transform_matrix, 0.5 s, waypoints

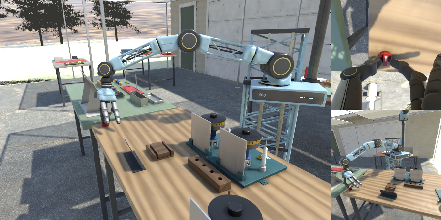R 453 -874 902, 19 -5 -98, 57 82 7, 20, tips 0 -23 176, 30 122 160, 0 21 178, -30 125 157. Base. Camera 1430 -121 1362, -88 -34 -33, -36 93 -3
matrix: -0.799 0.572 0.188 0.453 0.574 0.818 -0.047 -0.874 -0.181 0.070 -0.981 0.902; gripper: 0.020; thumb: 0.000 -0.023 0.176; index: 0.030 0.122 0.160; middle: 0.000 0.021 0.178; ring: -0.030 0.125 0.157
base: 0.000 0.000 0.000

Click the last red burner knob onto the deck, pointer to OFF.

matrix: -0.799 0.571 0.188 0.453 0.573 0.818 -0.048 -0.874 -0.182 0.069 -0.981 0.897; gripper: 0.013; thumb: 0.000 -0.017 0.176; index: 0.030 0.125 0.156; middle: 0.000 0.017 0.178; ring: -0.030 0.124 0.157
